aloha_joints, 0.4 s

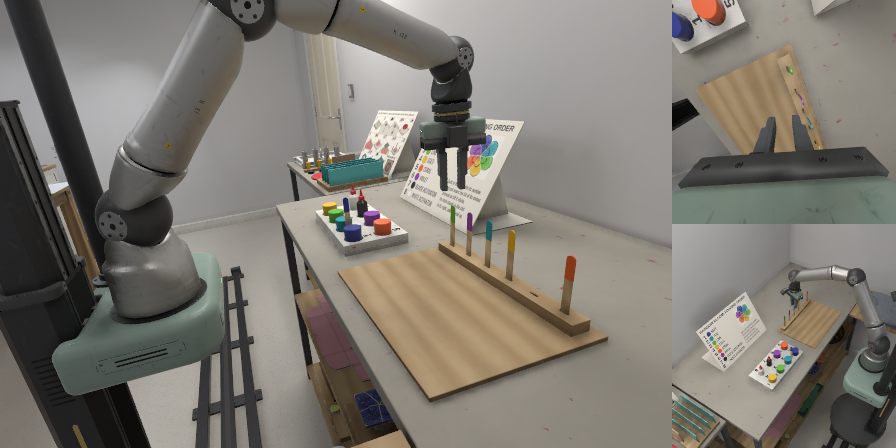R joints 27 36 33 82 -20 68 -64, 616 -59 189, 0 -1 -100, 95 -30 0, 23. Torso joints 493. Base. Camera 208 -686 383, 24 91 -33, 95 -29 -11
[0.472, 0.625, 0.573, 1.429, -0.355, 1.189, -1.116, 0.21, 0.493, 0.000, 0.000, 0.000]

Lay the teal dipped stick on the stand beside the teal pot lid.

[0.531, 0.757, 0.594, 1.286, -0.426, 1.222, -1.455, 0.21, 0.493, 0.000, 0.000, 0.000]
